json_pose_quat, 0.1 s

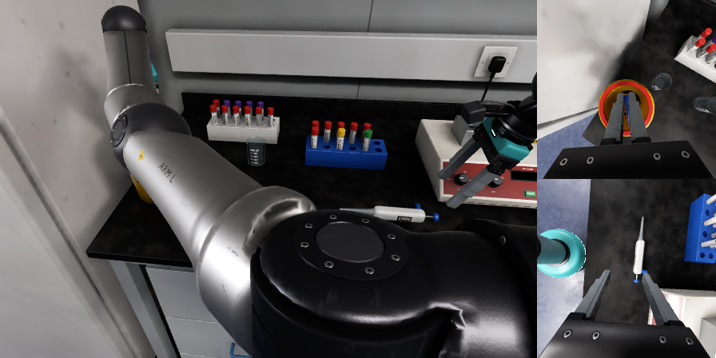R 421 -62 947, 13 32 -94, 99 0 13, 59. L 535 573 996, 34 27 -90, 61 -79 -1, 8. Camera -86 204 1347, 77 11 -63, 13 -99 -2
{"right": {"position": [0.421, -0.062, 0.947], "rotation": [0.067, -0.689, -0.704, -0.159], "gripper": 0.059}, "left": {"position": [0.535, 0.573, 0.996], "rotation": [0.076, -0.923, -0.313, -0.210], "gripper": 0.008}}

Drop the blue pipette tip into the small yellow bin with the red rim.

{"left": {"position": [0.532, 0.576, 0.972], "rotation": [0.074, -0.920, -0.322, -0.210], "gripper": 0.000}}
